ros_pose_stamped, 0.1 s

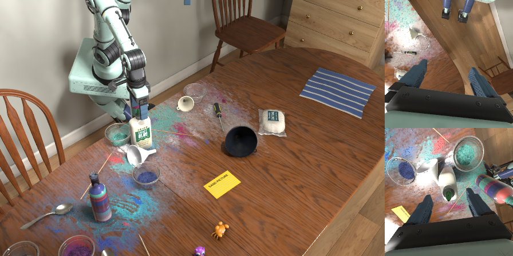R 110 -537 205, 0 0 -100, -47 88 0, 76. L 296 -25 428, 0 0 -100, 0 100 0, 94. Camera 273 -1636 1137, 3 73 -68, 100 -2 2
right_pose: {position: {x: 0.1105, y: -0.5366, z: 0.2046}, orientation: {x: 0.243, y: -0.970, z: 0.001, w: 0.001}}
right_gripper: {position: 0.0759}
left_pose: {position: {x: 0.2963, y: -0.0250, z: 0.4281}, orientation: {x: 0.000, y: -1.000, z: 0.000, w: 0.000}}
left_gripper: {position: 0.0940}

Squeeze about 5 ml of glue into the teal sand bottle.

right_pose: {position: {x: 0.1215, y: -0.5295, z: 0.1949}, orientation: {x: 0.243, y: -0.970, z: 0.006, w: 0.027}}
